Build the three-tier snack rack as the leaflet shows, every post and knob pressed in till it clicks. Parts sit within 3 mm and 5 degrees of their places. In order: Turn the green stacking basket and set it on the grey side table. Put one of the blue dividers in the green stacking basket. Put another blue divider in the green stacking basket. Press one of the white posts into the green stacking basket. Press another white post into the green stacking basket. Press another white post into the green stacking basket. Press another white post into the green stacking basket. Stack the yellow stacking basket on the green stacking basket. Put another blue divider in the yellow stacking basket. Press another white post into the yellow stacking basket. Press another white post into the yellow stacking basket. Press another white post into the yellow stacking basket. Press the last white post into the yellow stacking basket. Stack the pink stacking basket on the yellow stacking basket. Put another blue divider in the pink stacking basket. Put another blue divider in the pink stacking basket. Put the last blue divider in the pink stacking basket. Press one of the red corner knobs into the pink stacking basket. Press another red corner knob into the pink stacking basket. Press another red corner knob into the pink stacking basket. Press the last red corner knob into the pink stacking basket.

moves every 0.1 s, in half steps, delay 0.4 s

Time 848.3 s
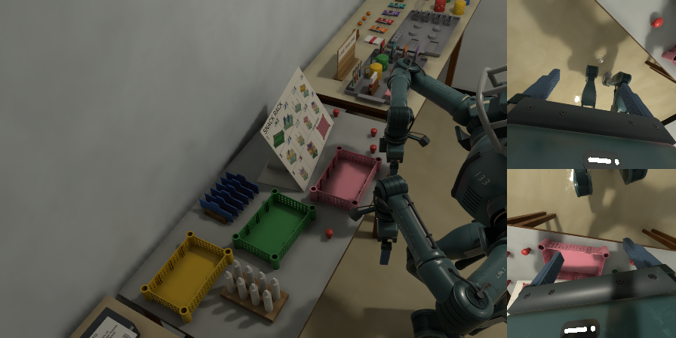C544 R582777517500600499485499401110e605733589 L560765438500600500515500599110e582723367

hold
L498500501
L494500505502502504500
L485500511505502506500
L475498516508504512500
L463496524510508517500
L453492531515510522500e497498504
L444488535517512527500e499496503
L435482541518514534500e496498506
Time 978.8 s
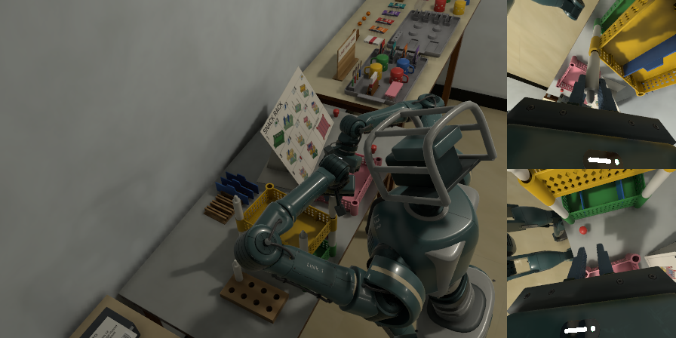C544 R535785508470587460421500561020e620750560 L531757475505592539401500513023e481703396

hold
hold
L500508500
L500516500
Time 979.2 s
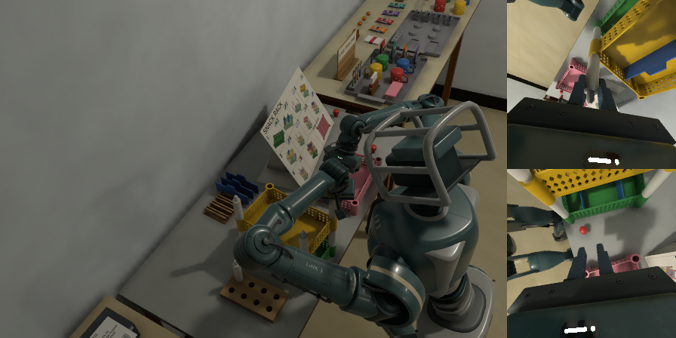C544 R535785508470587460421500561020e620750560 L531760475505592539401500513023e480704396

L500520500
L500520500497500500500
L500526500
L499534499
L499538499496500499500
L499542499494500500500
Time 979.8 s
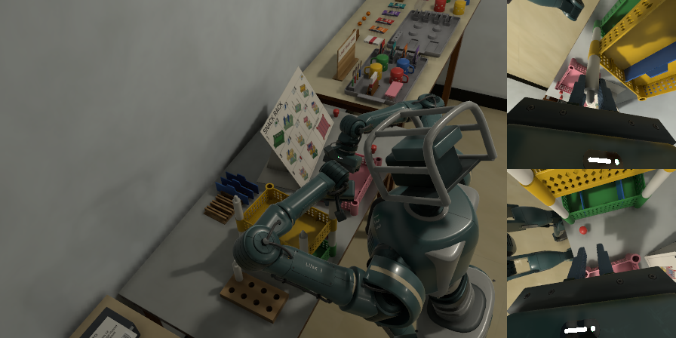C544 R535785508470587460421500561020e620750560 L531762475505592539401500513023e480704397

hold
hold
hold
L499526499496500499500
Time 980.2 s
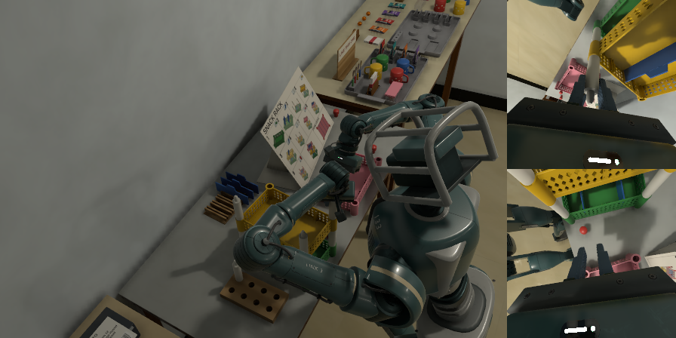C544 R535785508470587460421500561020e620750560 L531762475505592539401500513023e479705397

L500510500
L500498500497500500500
L500490500
L500490500
L500494500
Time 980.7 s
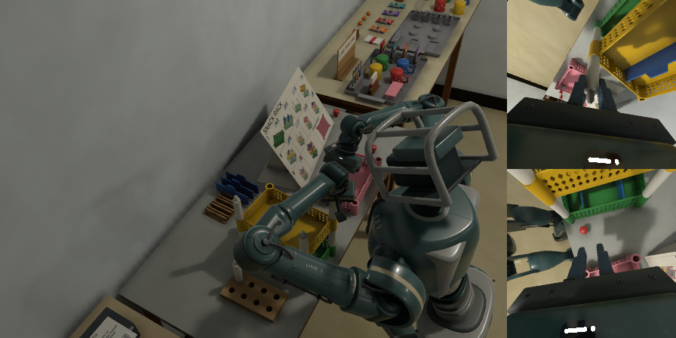C544 R535785508470587460421500561020e620750560 L531762475505592539401500513023e479705397

hold
hold
hold
L500504500
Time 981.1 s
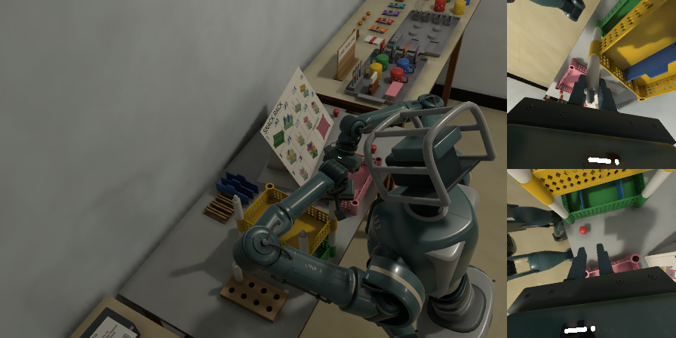C544 R534785508470587460421500561020e619750560 L531761475506592538401501513023e479705397

L500510500500500503511
hold
hold
hold
L500498500
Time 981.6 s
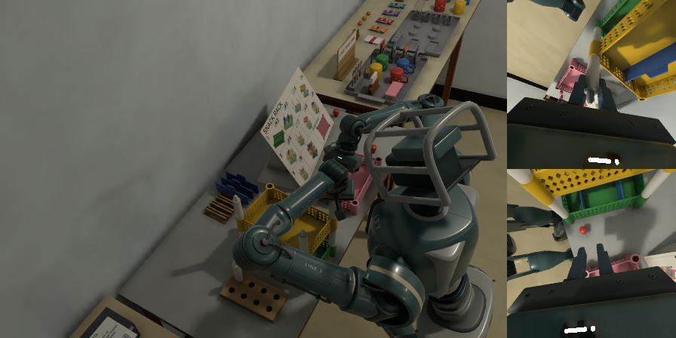C544 R534785508470587460421500561020e619750560 L531762475506592539401501513023e479705397

L500484500
L500464500
L500446500
L493440499500502500500e508482483
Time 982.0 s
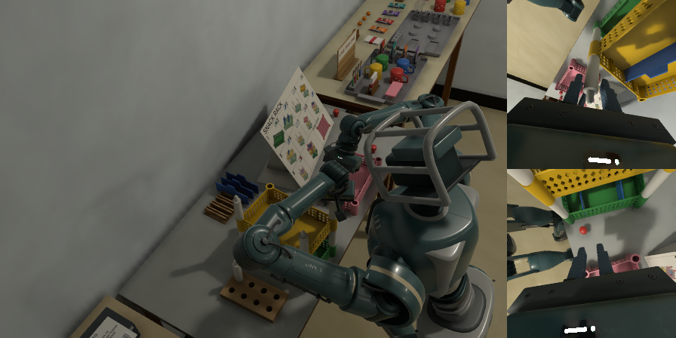C544 R535785508470587460421500561020e620750560 L531762475505592538401500513034e479705397

L461456489500514500500e491508462
L430482479500524500500
L412510472499528499500
L408528470499530499500
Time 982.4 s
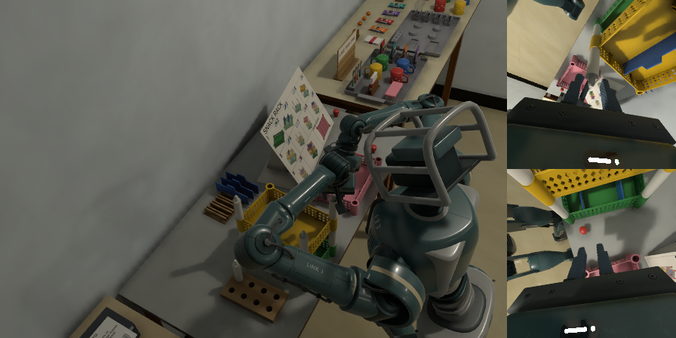C544 R535785508470587460421500561020e620750560 L531753475505592538401500513034e481703396

L408536470500530500500
L408536473500530500500
L407536472499530501500
L408536470499530501500
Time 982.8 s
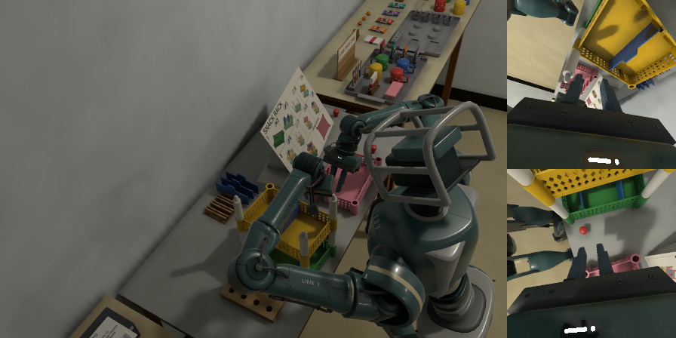C544 R535785508470587460421500561020e620750560 L515751470512592537405500531034e476709386

L408536470499530501500
L408536470500530500500e498530479
L408536470500530500500
L408538470500530503500
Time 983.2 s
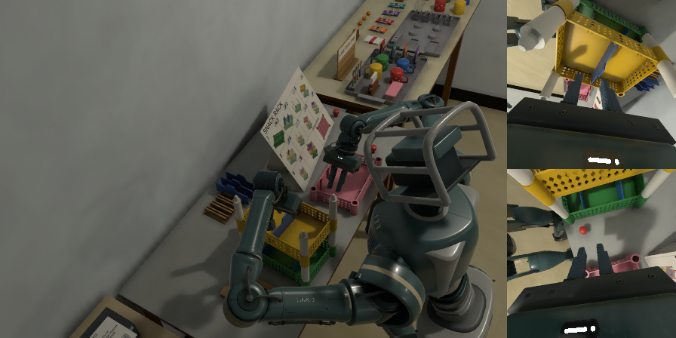C544 R535785508470587460421500561020e620750560 L495759464520592533414501551034e471723375

L411544473500530503500
L418552474499530501500
L435562479499528501500
L454568482500526500500
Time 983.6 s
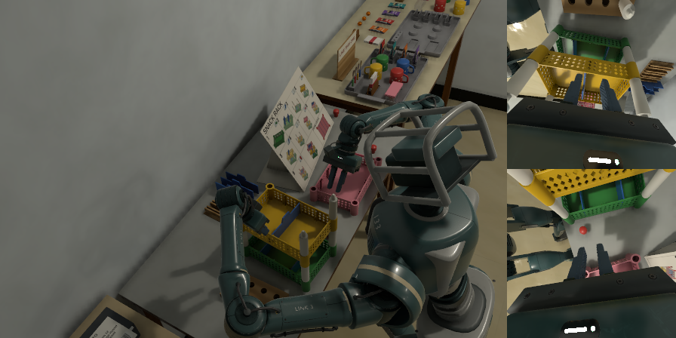C544 R535785508470587460421500561020e620750560 L474766458527592527428501569034e471731370

L474562490500520500500
L490548496500514503500
L499526499500508503500
L500508500
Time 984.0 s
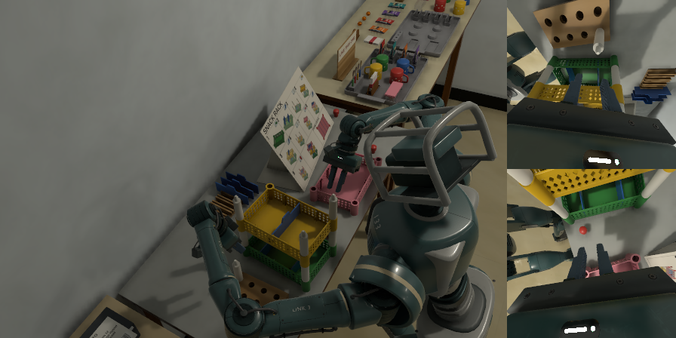C544 R535785508470587460421500561020e620750560 L458779453532593521444501583034e469737372

hold
hold
hold
L501522501503500500500
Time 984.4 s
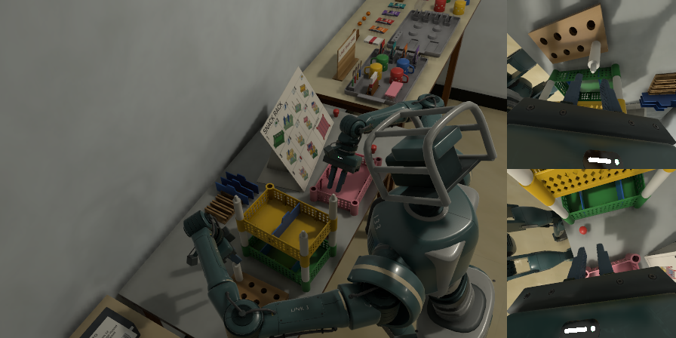C544 R535785508470587460421500561020e620750560 L456787452533593518452500588034e469742374

L501546501
L500558500e501520496
L501556501e500514500
L500548500
L500536500
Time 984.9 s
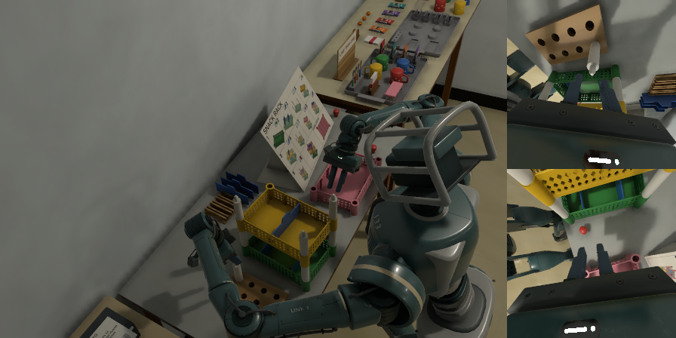C544 R535785508470587460421500561020e619750560 L456791452533593519452499588034e469743373

L500518500
hold
hold
L500500500500500500466
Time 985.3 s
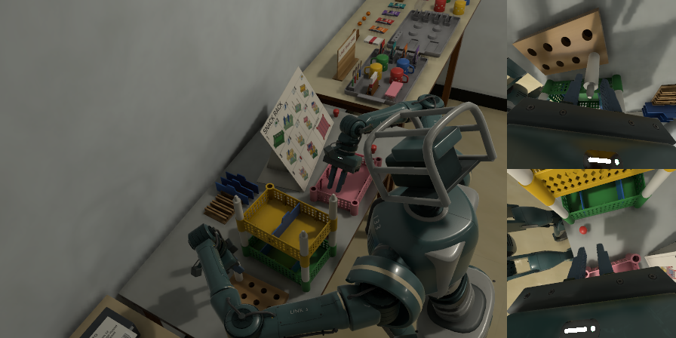C544 R535785508470587460421500561020e619751560 L456802452533593519452499588034e469747373

hold
hold
hold
L500496500
L500472500
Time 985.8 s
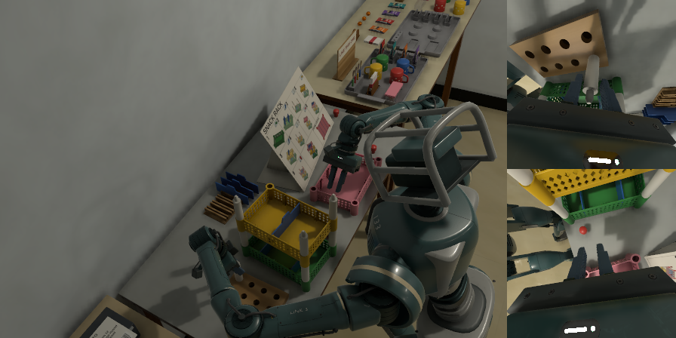C544 R534785508470587460421500561020e619751560 L456803452533593519452499588029e469748373

L500442500
L500416500
L500404500500502500500
L500398500500504500500
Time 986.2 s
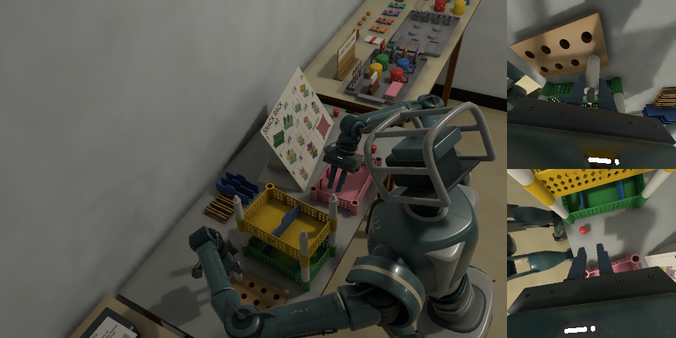C544 R534785508470587460421500561020e619751560 L456803452533593519452499588023e469748373

L500398503499504499500
L508400510499504499500
L519406518e503454524
L533418532500502500500e504456528
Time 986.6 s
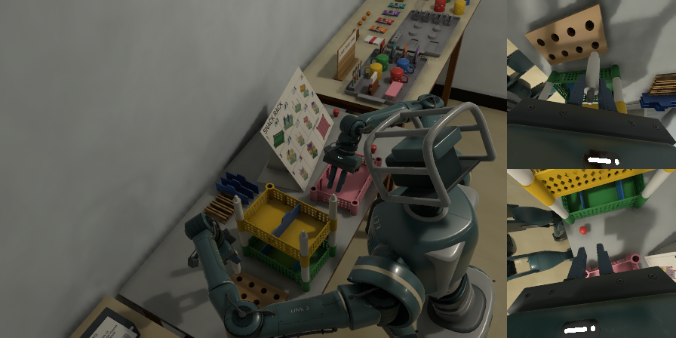C544 R534785508470587460421500561020e619751560 L456787452533593519452499588023e469741373

L549434547500504500500
L561456561500504500500
L567472569500504500500
L563480576
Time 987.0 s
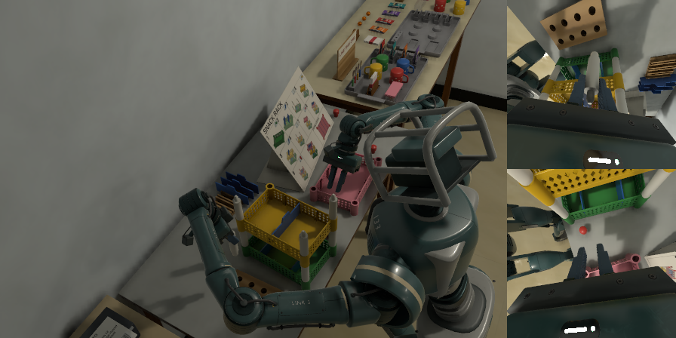C544 R534785508470587460421500561020e619750560 L458765454534593517455500589023e469732378

L555484582500502500500
L544484589500504500500
L533484595e527476589
L520484597501502501500e534478599
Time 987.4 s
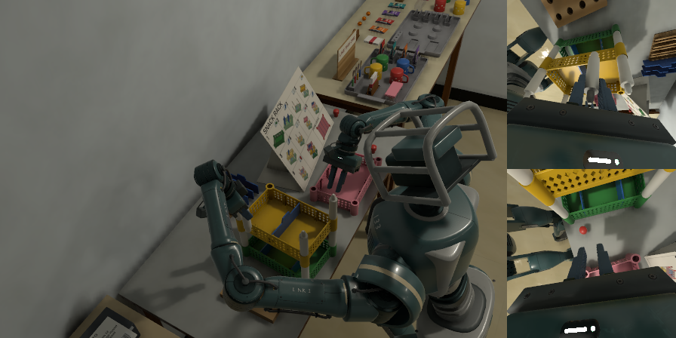C544 R535785508470587460421500561020e620750560 L471754466534593516457500590023e470726388

L512486597501502501500e544488603
L506496592500504500500e554494601
L502506581
L503516557501502501500
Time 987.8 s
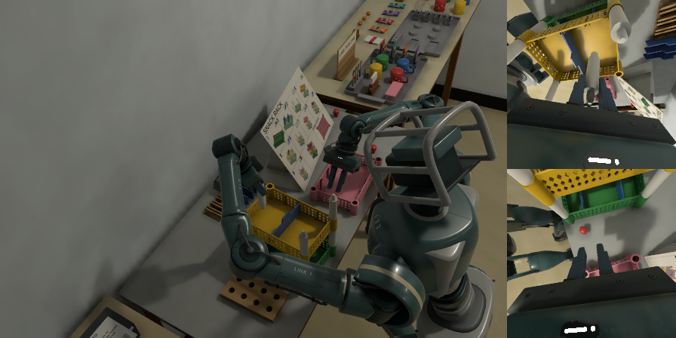C544 R534785508470587460421500561020e619750560 L481750485535593515460501591023e474722406

L500526533
L498520514
hold
hold
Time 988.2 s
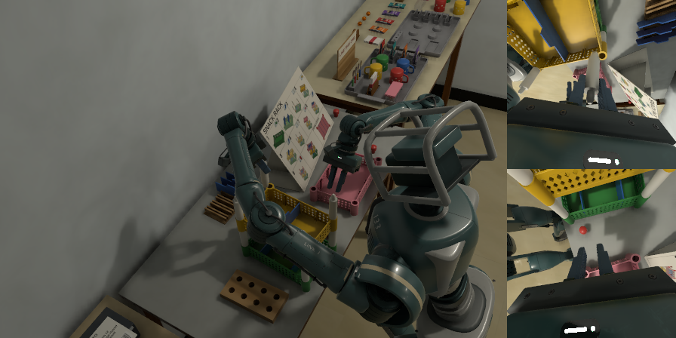C544 R534785508470587460421500561020e619750560 L483749505535593514462501592023e486720429

hold
hold
hold
L509510502
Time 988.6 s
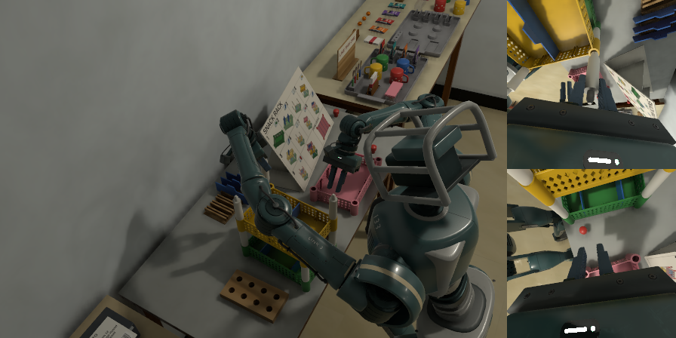C544 R535785508470587460421500561020e620750560 L483753510535593514462500593023e488722433

L516520504
L511524502501500499500
L504522501
L500520500
L500518500
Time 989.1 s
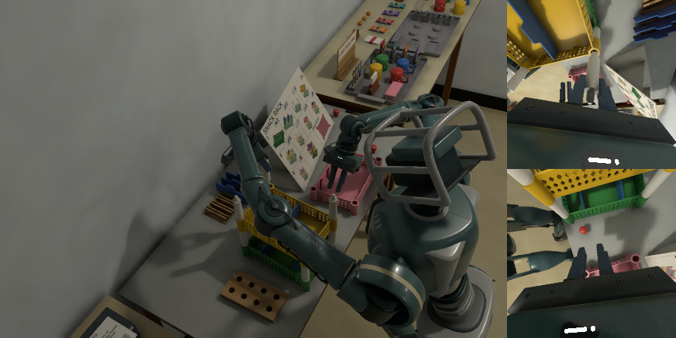C544 R535785508470587460421500561020e620750560 L485754510535593514462500592023e488722433

L500512500
hold
hold
hold
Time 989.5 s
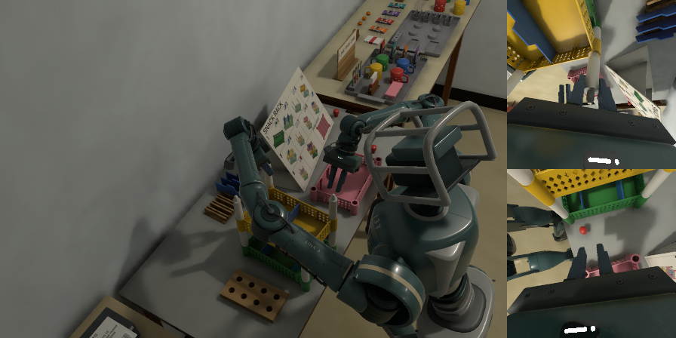C544 R535785508470587460421500561020e620750560 L485759510535592515462499592023e486725431

L500508500
L500516500
L500520500500500503500
L500518500
L499524499
L497530500497500500500
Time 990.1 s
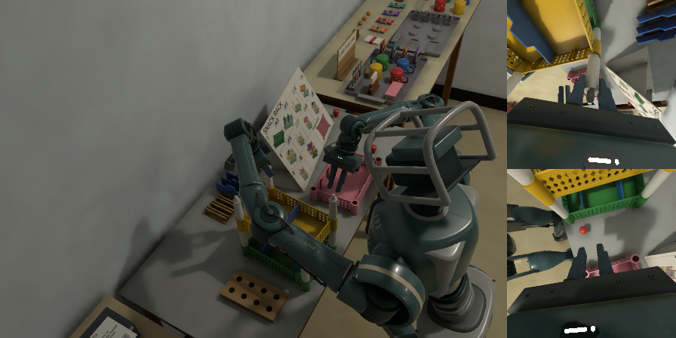C544 R535785508470587460421500561020e620750560 L486760510535592515462500592023e485726431

L497536500496500502500
L497538500
L497540500
hold
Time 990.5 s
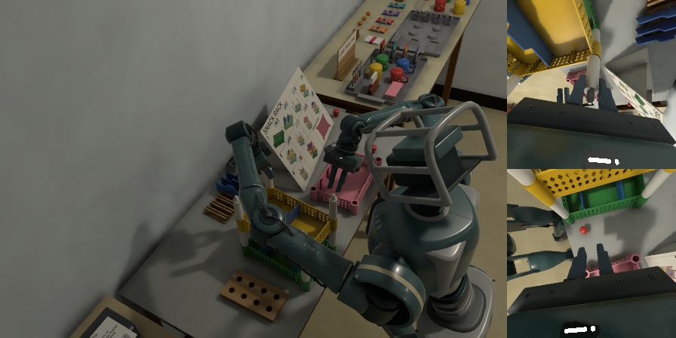C544 R535785508470587460421500561020e620750560 L486762510534593516462498592023e484727430

hold
L497524500
L497508500497500500500
L499498499
L500490500
L500488500
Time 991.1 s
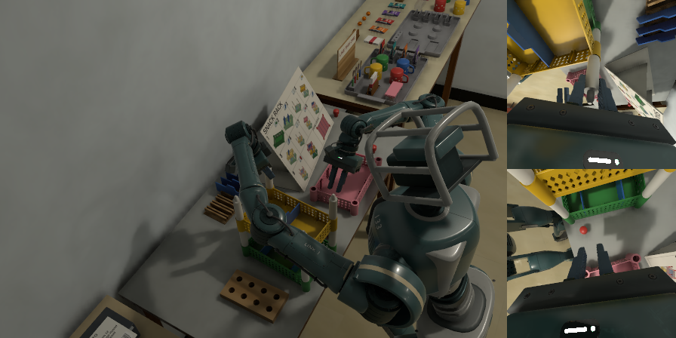C544 R535785508470587460421500561020e620750560 L486762510535593516462499592023e484727431

L500492500499500499500
hold
hold
L501498499
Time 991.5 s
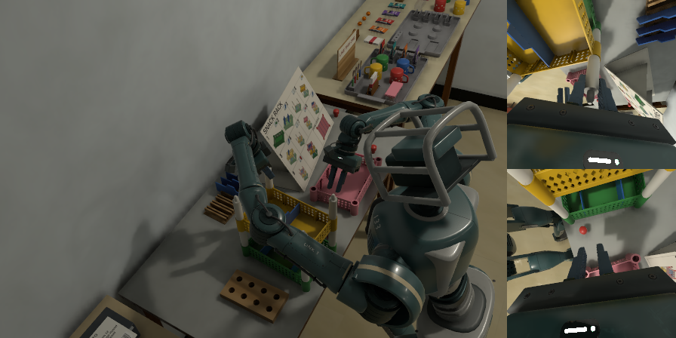C544 R534785508470587460421500561020e620750560 L485762510534593515462499592023e485727430

hold
hold
L500504497
L501510499497500500511
L501508499
